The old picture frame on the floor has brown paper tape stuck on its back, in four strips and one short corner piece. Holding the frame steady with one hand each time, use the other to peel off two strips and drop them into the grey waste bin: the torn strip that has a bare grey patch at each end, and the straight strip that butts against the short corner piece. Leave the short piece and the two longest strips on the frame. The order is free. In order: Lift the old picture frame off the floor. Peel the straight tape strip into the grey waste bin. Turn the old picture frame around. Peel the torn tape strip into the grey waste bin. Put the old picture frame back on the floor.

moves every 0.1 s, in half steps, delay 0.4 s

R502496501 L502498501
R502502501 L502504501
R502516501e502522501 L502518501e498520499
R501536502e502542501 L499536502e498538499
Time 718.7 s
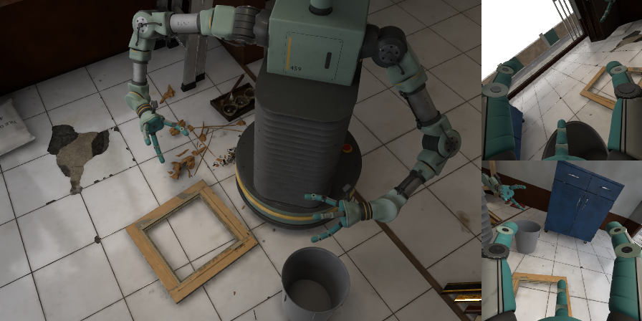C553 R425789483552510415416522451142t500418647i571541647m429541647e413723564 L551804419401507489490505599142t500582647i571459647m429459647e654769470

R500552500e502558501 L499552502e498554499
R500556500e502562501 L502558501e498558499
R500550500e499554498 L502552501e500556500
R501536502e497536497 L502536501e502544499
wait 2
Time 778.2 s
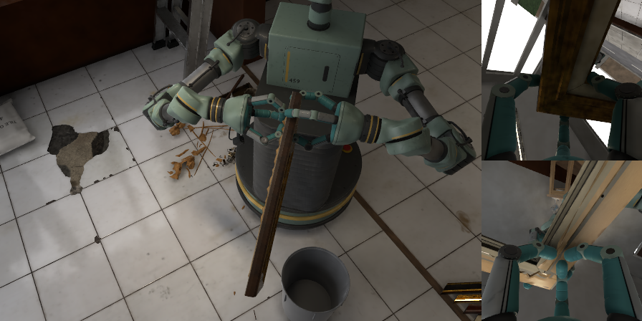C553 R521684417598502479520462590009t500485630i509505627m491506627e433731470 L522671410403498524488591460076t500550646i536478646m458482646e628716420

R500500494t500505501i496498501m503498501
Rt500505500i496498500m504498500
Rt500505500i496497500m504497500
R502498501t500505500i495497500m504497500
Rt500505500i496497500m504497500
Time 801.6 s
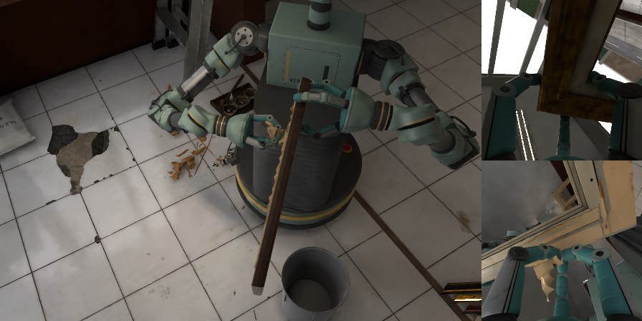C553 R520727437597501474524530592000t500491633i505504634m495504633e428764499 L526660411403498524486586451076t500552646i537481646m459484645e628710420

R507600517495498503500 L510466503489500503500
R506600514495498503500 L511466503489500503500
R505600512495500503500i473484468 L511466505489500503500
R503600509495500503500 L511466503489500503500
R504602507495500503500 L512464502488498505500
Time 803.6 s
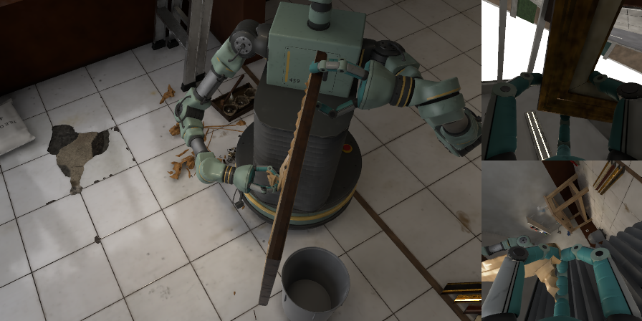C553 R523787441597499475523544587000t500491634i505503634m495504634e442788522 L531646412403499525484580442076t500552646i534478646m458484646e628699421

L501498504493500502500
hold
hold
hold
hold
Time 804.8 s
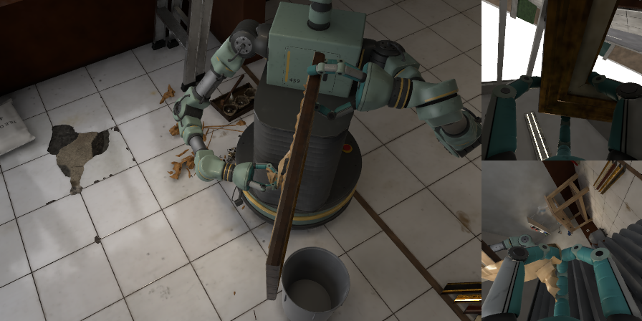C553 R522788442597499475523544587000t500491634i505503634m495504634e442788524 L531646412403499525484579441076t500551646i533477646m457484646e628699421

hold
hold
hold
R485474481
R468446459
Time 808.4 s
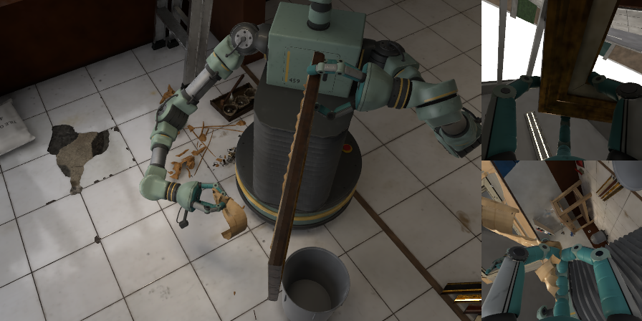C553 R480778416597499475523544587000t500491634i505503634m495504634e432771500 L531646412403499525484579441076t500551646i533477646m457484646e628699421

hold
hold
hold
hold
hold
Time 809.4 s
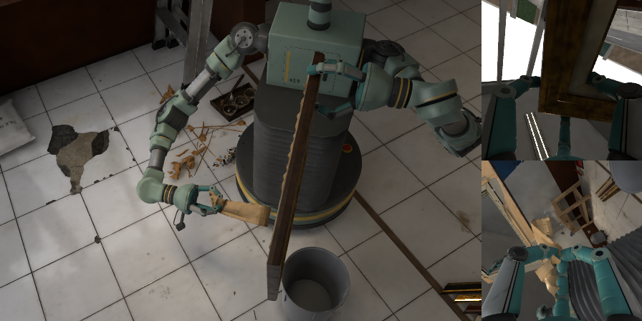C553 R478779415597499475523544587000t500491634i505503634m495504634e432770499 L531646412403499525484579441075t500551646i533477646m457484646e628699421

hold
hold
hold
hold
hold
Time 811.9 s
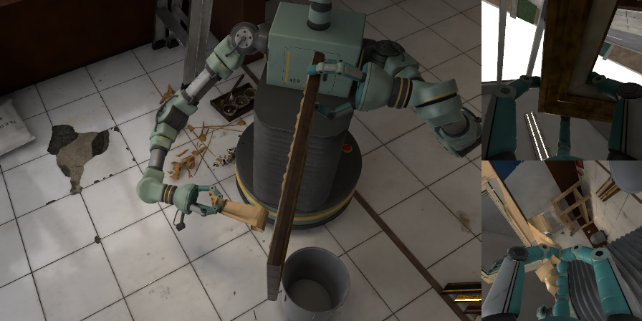C553 R478779415597500475523544587000t500491634i505503634m495504634e432770499 L531646412403499525484579441076t500551646i533477646m457484646e628699421

R592524486511510547500e502494486 L561484472499496502500
R594524485511512547500e506490475 L563484473499496502500
R594524485513512548500e512486462 L563486473499494502500
R597524483513512548500 L563486473
R599526484512512550500 L560486474498494501500
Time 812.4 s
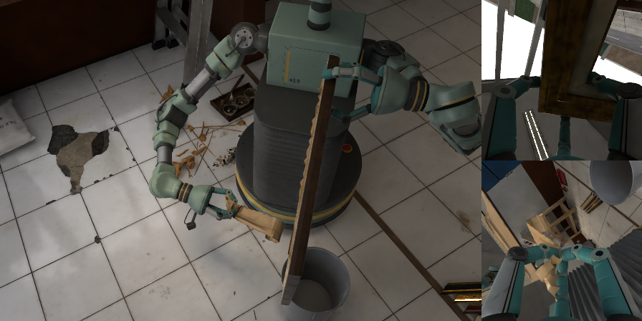C553 R492785412592525471516543589000t500491634i505503634m495504634e432770500 L540645407403499523486580442075t500551646i533477646m457484646e632699423

R603530483510512549500 L551488476497496503500
R606536482510512549500 L539490482
R610542481513512548500 L524492490
R613548480513512548500 L511492497496500501500
R615556480513512548500
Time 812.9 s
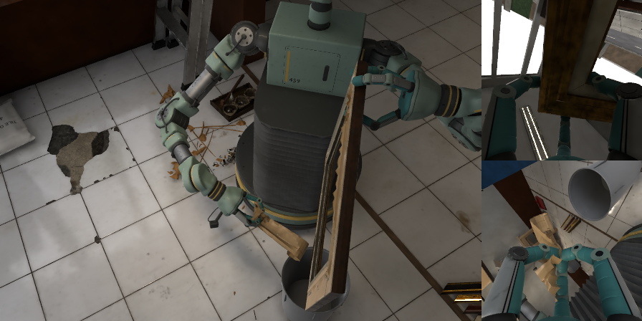C553 R511792409576556468509539591000t500491634i505503634m495504634e435766490 L552643401402498519487582444075t500551646i533477646m457484646e638698425

R613566480510512549500
R604582479509510545500
R591598482509508540500
R571616486507508531500 L498496506
R553624491505506525500
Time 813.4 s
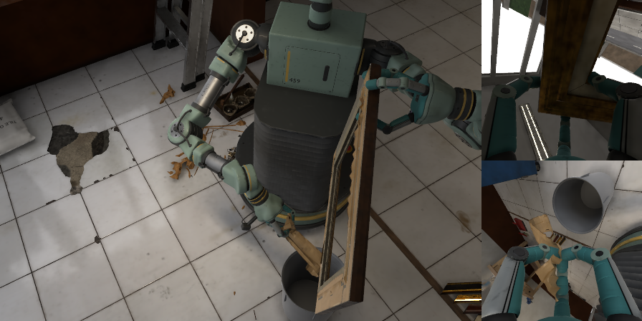C553 R533803405552580469504533594000t500491634i505503634m495504634e452763470 L555643399402498519487582444075t500551646i533477646m457484646e638697426

R535614496503504518500
R523590499502502513500e560520495
R513556500e537508495
Re519500493
hold
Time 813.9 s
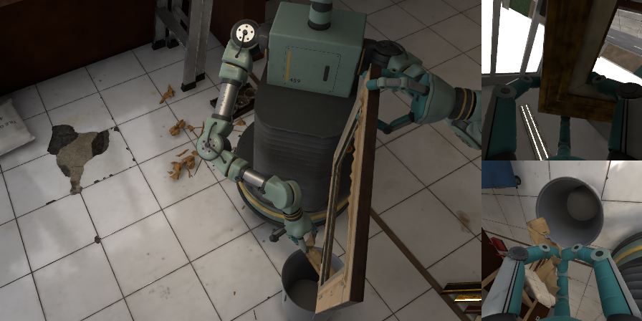C553 R547826402531591472502529596000t500491634i505503634m495504634e474767462 L555643399402498519487582444075t500551646i533477646m457484646e639697426

hold
hold
hold
hold
L496494505
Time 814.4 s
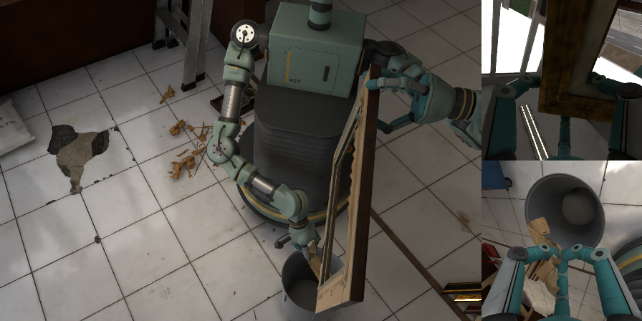C553 R549834401528592473501528596000t500491633i505503634m495504634e478768461 L555643399402498519487582444075t500551646i533477646m457484646e638697426

R498496499
hold
hold
hold
R499496502
hold
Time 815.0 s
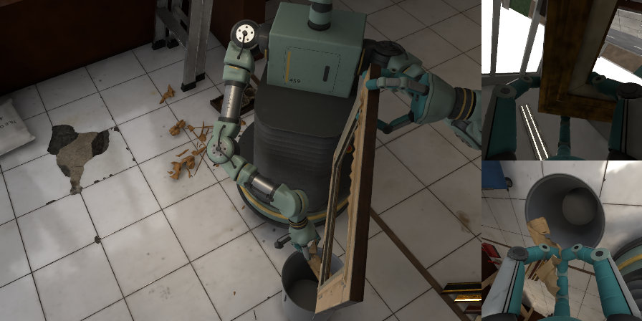C553 R549833401528592472501528596000t500491633i505503634m495504634e478768461 L555643399402498519487582444075t500551646i533477646m457484646e638697426

hold
R504518507510500507500
R509540513521498515500
R514558517531498522500
R514560517531498522500 L499496504
R511542514524498518500
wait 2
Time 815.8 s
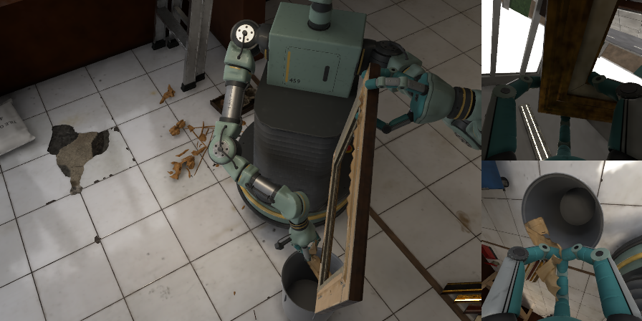C553 R549837402524595478500522597000t500491633i505503634m495504634e484767459 L555643399402498519487582444075t500551646i533477646m457484646e638697426

hold
hold
hold
hold
hold
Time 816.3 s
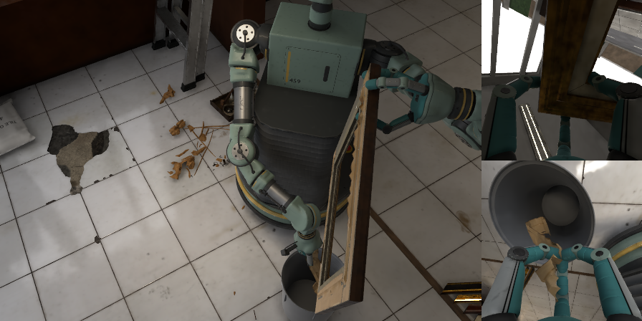C553 R551844404515598491497509600000t500491633i505503634m495504634e494766457 L555643399402498519487582444075t500551646i533477646m457484646e638697426

Rt500517486i474485472m522486479
Rt500508499i485491492m511493494
Rt500475516i517510515m481510515
Rt500447517i545526517m452527518
Rt500434510i563537509m438536510
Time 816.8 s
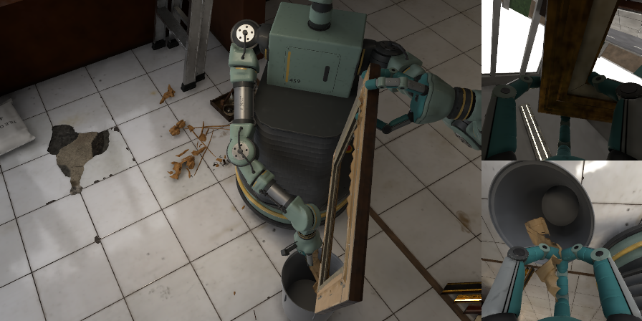C553 R551844404515598491497509600000t500491633i505503634m495504634e494766457 L555643399402498519487582444075t500551646i533477646m457484646e638697426

Rm450529500
Rt500474495i530518494m472516494
hold
Rt500495498i505503498m496502498
Rt500497499
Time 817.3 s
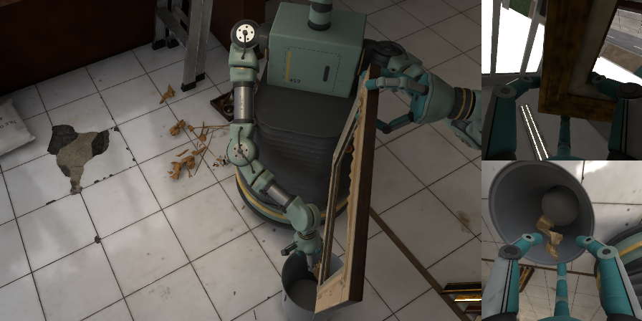C553 R551844404515598491497509600108t500435651i551529652m447531653e494766457 L555643399402498519487582444075t500551646i533477646m457484646e638697426

hold
Rt500500499
Rt500501500
R497494503t500504500i498498500m503498500
R488480505501500496500t500512500i490494499m510494499
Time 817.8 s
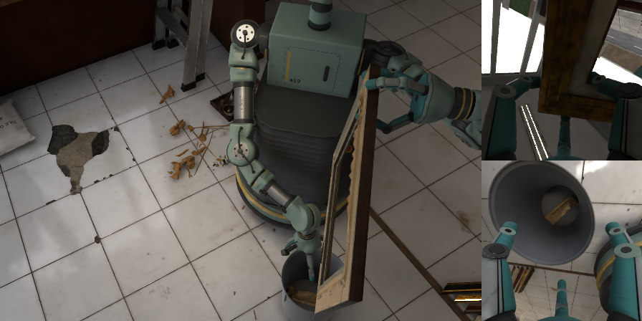C553 R551844404515598491497509600142t500417647i570541647m429541647e494766457 L555643399402498519487582444075t500551646i533477646m457484646e638697426

R477458508504502493500t500512500
R459426511508504488500t500510499i491495499m509495499
R443400514510506482500t500507500i491495500m509495500
R430382516513506479500t500506500i495497500m505497500
R423376520513506477500t500506500i495497500m505497500
R418378523514506475500t500499501i496498501m504497501
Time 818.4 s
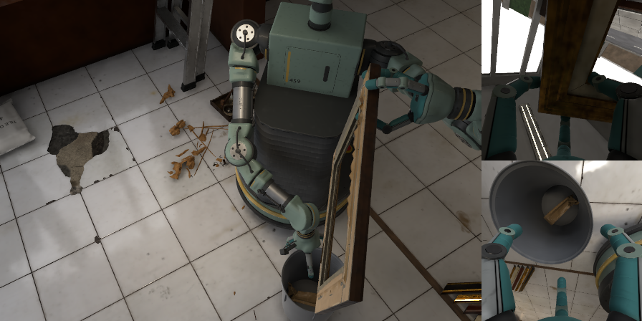C553 R549841405517598492498508600125t500429647i561535647m439535647e488764457 L555643399402498519487582444075t500551646i533477646m457484646e638697426

R413384526514508475500t500509502i480489500m520488500 L499496504496498501500
R406388528516508474500t500501500i499500500m501500500 L495498496502498501500
R401392529516508474500t500506500i494497500m506497500 L489504488508498500500
R399396530517508472500t500498498i509505499m491506499 L483510474517496499500
R398398532517508472500 L476516461526496497500
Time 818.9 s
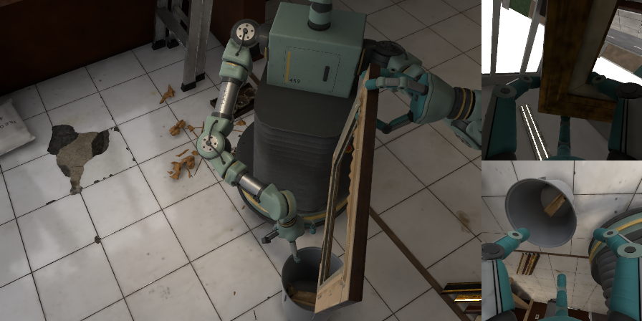C553 R535819409531595499503500600108t500436647i553530647m447530647e464756459 L555643399402498519487582444075t500551646i533477646m457484646e638697426

R398398534517508472500t500498499 L472518454531494495500
R396398531517508472500t500499500 L471520451535494494500
R398396532517508472500 L471520451535492494500
R400394532517508472500e435466549 L471520451537492495500
R410390535517508472500e444470546 L471522450537492496500
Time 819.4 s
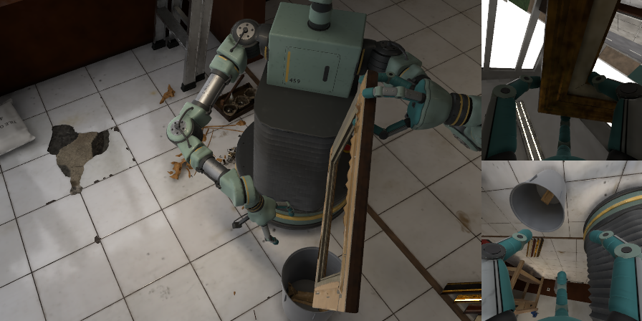C553 R516798414548587506508488599103t500439646i551530647m449530647e443749468 L553645394401497517489588454075t500551646i534478646m457484646e636698425

R420384536518508470500e452470542 L471522451537492496500
R435378537518508468500e457466537 L472522454537492496500
R447372538518508468500e463464533 L472522456539494495500
R459366538518510468500 L470524460540494498500
R468364538518510468500 L471524466540492498500
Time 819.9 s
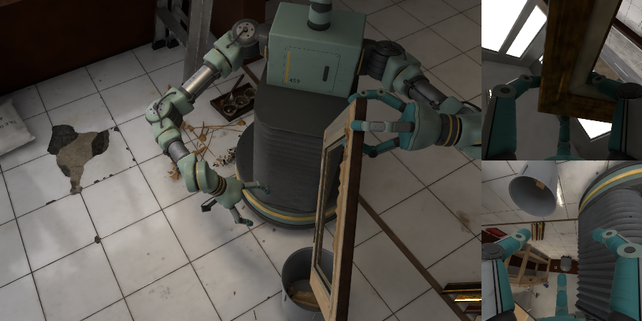C553 R497777421565575512510475596106t500439647i552530646m447531646e430742478 L547650384401497511495598479075t500551646i534478646m458483647e631698423

R474362538520510468500 L468526474540492500500
R476362539518508468500 L470528476540490500500
R478362539518508468500 L468528480542492500500
R480362540518508468500 L468528482542492500500
R486360540518508468500 L468528482544492501500
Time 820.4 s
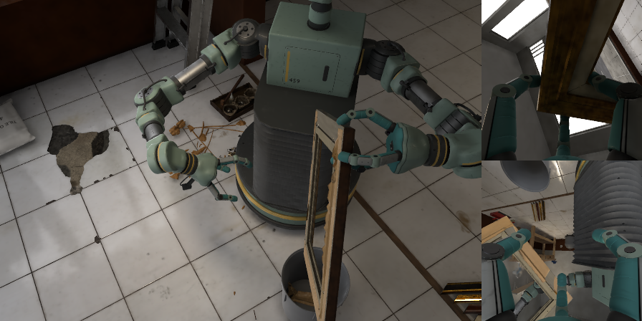C553 R488751428580558515510462592106t500439647i552530646m447531646e422735485 L541655375400497505498600507075t500551646i535479646m459483647e627699421

R495360538518508468500 L468528482544492501500
R505360537518508470500 L468528482544492501500
R516362538518508470500 L467528484544492501500
R524362539517508472500 L467530484544492501500
R530364538516508474500 L470528482544492501500
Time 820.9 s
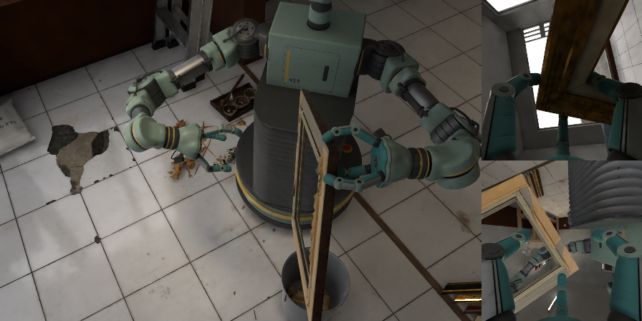C553 R484724435592537516506449586106t500439647i552530646m447531646e419731489 L534662370400497499497594534075t500551646i538480646m462481647e625703420

R535364536514508473500 L473524486539492501500
R538366534514508473500 L479518487533494502500
R534382531513506477500 L487510494523496501500
R527404527512506481500
R518438518
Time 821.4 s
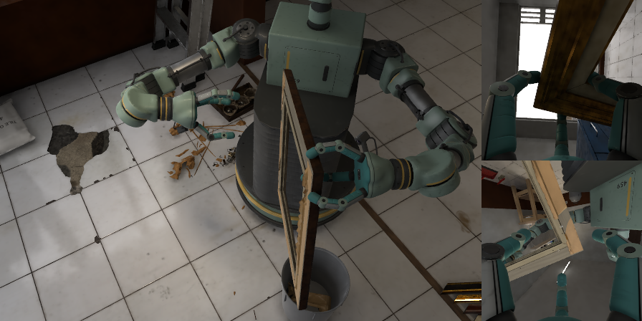C553 R487696442598517514500439579106t500439647i552530646m447531646e418727489 L528669365400498493494581558075t500551646i541482646m465479647e622705419

hold
R505486506 L501494502506500502500
hold
hold
hold
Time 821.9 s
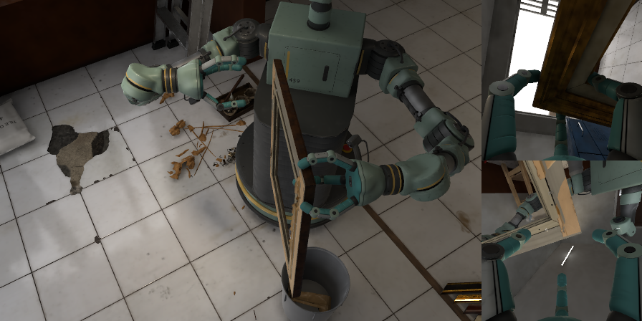C553 R493676447599503510494433574106t500439647i552530646m447531646e419724487 L525671364400499490492575566075t500551646i543482646m466478646e622705419

hold
hold
R503500503 L505496504506500500500
hold
hold
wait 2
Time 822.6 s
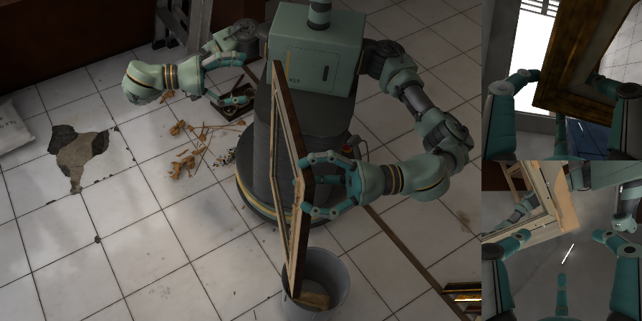C553 R493675447599502510494433574106t500439647i552530646m447531646e419724487 L525671364401498490492575566075t500551646i543483646m467478646e622705419

R522516504494500498500
R541534508489500495500
R557550511485502493500e511560497
R563552513483502493500
R573538514487502494500
R582520512 L501494502506500502500
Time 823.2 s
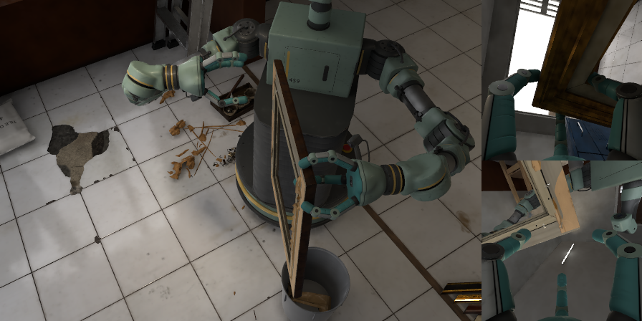C553 R494677447599502510494434575106t500439647i552530646m447531646e419726487 L526671364400499490492575566075t500551646i543483646m467478646e622705419

R580504512
R570498509t500503500i498499500m502499500
R552496507t500507501i494496501m506496501
R536496507t500502500i499499500m501499500
R520496504t500505500i494496500m506496500
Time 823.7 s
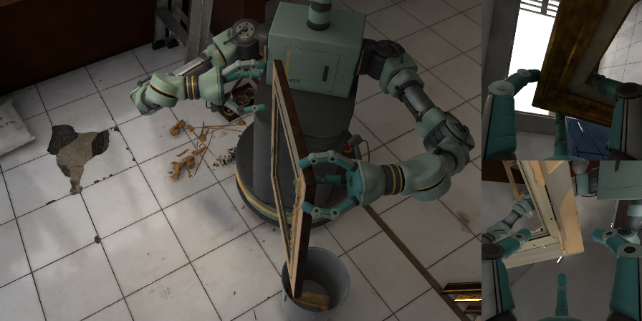C553 R508685449600498509492441580106t500439647i552530646m447531646e423735485 L526671364400498490492575566075t500551646i543483646m467478646e622705419

Rt500498500i501501500m499501500
hold
R501498502t500501500i496498500m504498500
Rt500511500i490494500m510494500
Rt500512500
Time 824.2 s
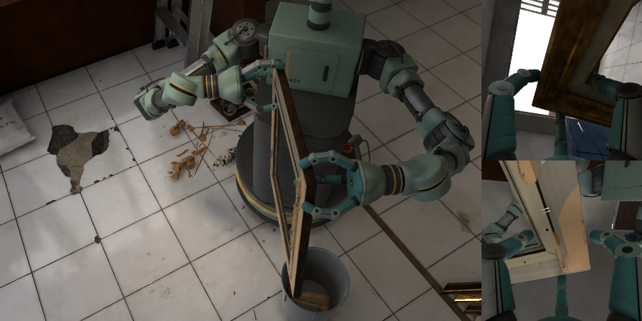C553 R517684450600498509492441580095t500444647i548528647m452528646e425734481 L526671364401498490492574566075t500551646i543483646m467478646e622705419

Rt500510500i491495500m509495500
Rt500499500i499499500m501499500
Rt500512497i482490496m518490496
Rt500526493i466480488m534480488
Rt500536488i455475479m544475479
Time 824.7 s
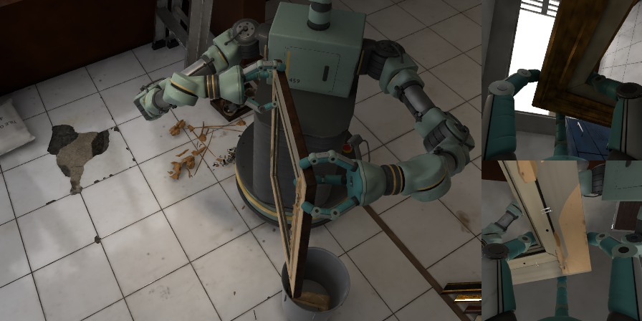C553 R517685450600498509492441580081t500452647i542524647m458524647e425734481 L526671364401498490492575566075t500551646i543483646m467478646e622705419

Rt500534489
Ri457475480
Rt500531490i458475480m541475480
Rt500531491
Rt500530491i459475481m540475481
hold
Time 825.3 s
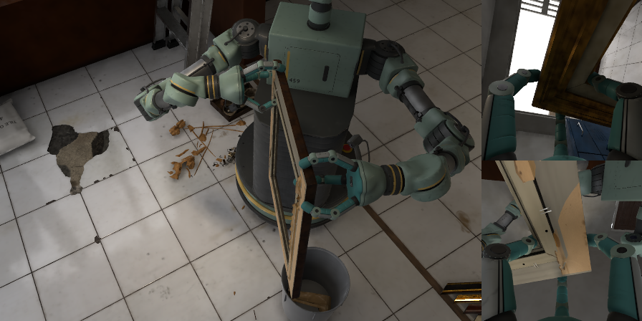C553 R517685450599498510491441580075t500455646i540524646m461524646e425734481 L526671364401498490492574566075t500551646i543483646m467478646e622706419

hold
R501498502498502501500i460476482m540476482
R501498502494502500500 L501498502501500498500t500461489i451521477m540526477
R501498502492502500500 Lt500472494i462515487m528519487
R499496502490502499500 Lt500493500i487500499m503504499
R499496502489502501500 Lt500509501i509491501m483493501
Lt500511501i512489500m480491500
R501496502491502502500 L501496504t500512500i513488499m479490499
Rt500529492i464474483m543480482 Lt500508500i506493499m491495499
L505496504
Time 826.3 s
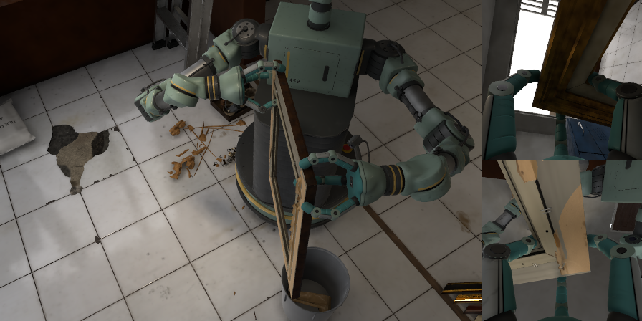C553 R517685450599498510491443582075t500455646i538524646m459522646e425735481 L526671364401498490492575565078t500551646i543481646m465477647e622706419

Ri466473484m544482482 L511498505t500502499i499500500m502501500
L524498505t500500499
L539498508t500498499
Ri467472484m545482481 L560498508t500497500
L579498509t500497501
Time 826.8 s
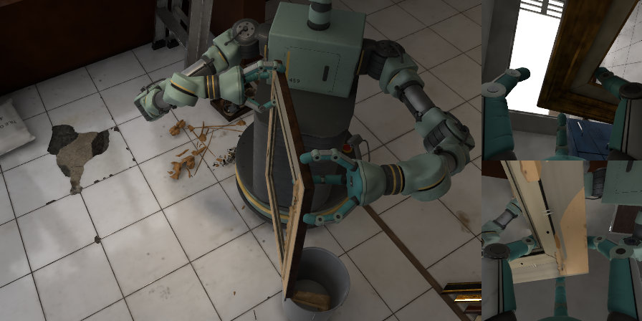C553 R517685450600499509491444583075t500455646i536525646m458521647e425735481 L526671364401499490492574566111t500565647i554469646m445469647e622705419

L593500511
R500494500494500498500i467471484m546483481 L600500516498500501500
R496492484500502500500 L592502526489504503500t500499500
R490490464508504500500 L580502539477508506500
R480486433520508502500i467471483m546484481 L565504549469512507500e543544517
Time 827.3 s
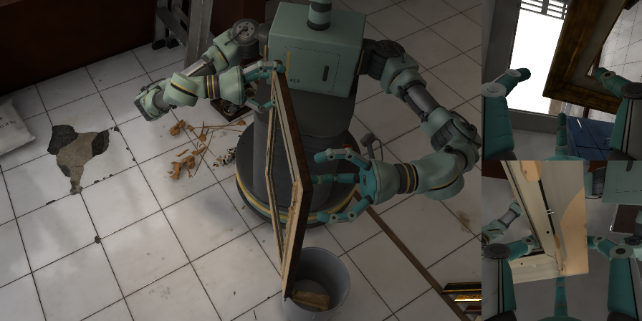C553 R517685450600499509492444582075t500455646i536525646m458521647e425735481 L536671365401499490492574566108t500563646i554469646m447470647e631706421

R473482408530512503500 L555506552464512508500
R468480392537514503500 L546506554464514510500
R467478388541514502500 L538504553464512510500
R467478388541514502500i467471483m545485481 L527504554464514510500
R469478388541514502500 L519504554464512510500
